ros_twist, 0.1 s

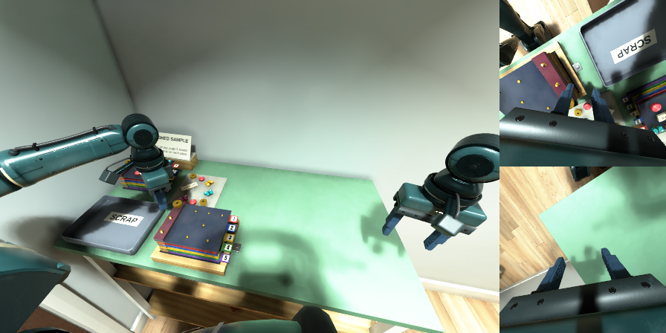R 434 -240 939, 1 0 -100, 16 99 0, 68. L 382 361 917, -5 6 -100, 58 82 1, 34. Base. Camera 112 25 1309, 76 22 -61, 28 -96 0

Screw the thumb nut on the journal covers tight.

right_twist: {linear: {x: 0.000, y: 0.000, z: 0.000}, angular: {x: 0.00, y: 0.00, z: 0.00}}
right_gripper: {position: 0.068}
left_twist: {linear: {x: 0.003, y: -0.021, z: 0.037}, angular: {x: -0.02, y: -0.02, z: 1.23}}
left_gripper: {position: 0.035}
cmd_vel: {linear: {x: 0.000, y: 0.000}, angular: {z: 0.00}}
